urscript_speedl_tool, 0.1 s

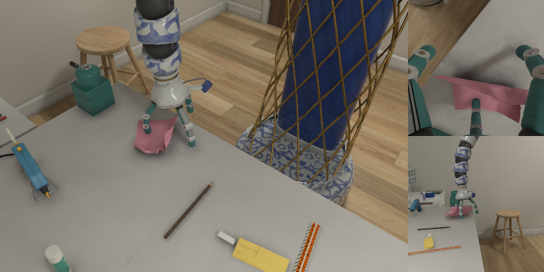R -68 597 658, 10 100 0, -44 5 -90, 134, tips 0 -75 146, 65 37 146, -65 38 146. Camera 618, 0 69 72, 100 -1 0

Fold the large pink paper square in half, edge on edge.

speedl(in_tool([0.000, 0.000, 0.000, 0.00, 0.00, 0.00]), a=5)
rq_move(15)
set_thumb([0.000, 0.000, 0.000])
set_index([0.000, 0.000, 0.000])
set_middle([0.000, 0.000, 0.000])
